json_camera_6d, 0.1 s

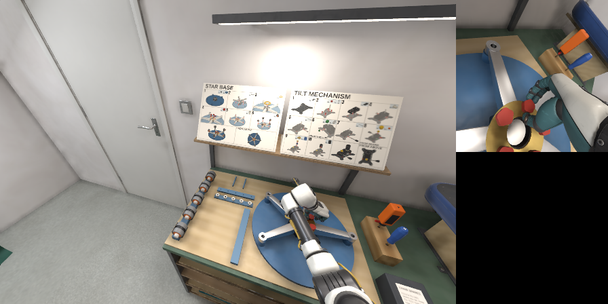R 403 313 772, 0 82 58, 99 -7 10, 26, tips 15 26 124, 24 67 125, 6 67 125, -10 43 56, -22 42 51. Base. Head -13 35. Camera 817, 0 -82 -58
{"arm": {"position": [0.403, 0.313, 0.772], "rotation": [-0.122, -0.574, 0.810, 0.993, -0.068, 0.101], "gripper": 0.026, "thumb": [0.015, 0.026, 0.124], "index": [0.024, 0.067, 0.125], "middle": [0.006, 0.067, 0.125], "ring": [-0.010, 0.043, 0.056], "little": [-0.022, 0.042, 0.051]}, "base": [0.000, 0.000, 0.000], "head": [-0.222, 0.614]}

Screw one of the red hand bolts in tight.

{"arm": {"position": [0.403, 0.314, 0.772], "rotation": [-0.537, -0.486, 0.689, 0.843, -0.307, 0.440], "gripper": 0.025, "thumb": [0.015, 0.027, 0.124], "index": [0.024, 0.067, 0.125], "middle": [0.006, 0.068, 0.125], "ring": [-0.010, 0.043, 0.056], "little": [-0.022, 0.042, 0.051]}, "base": [0.000, 0.000, 0.000], "head": [-0.222, 0.614]}
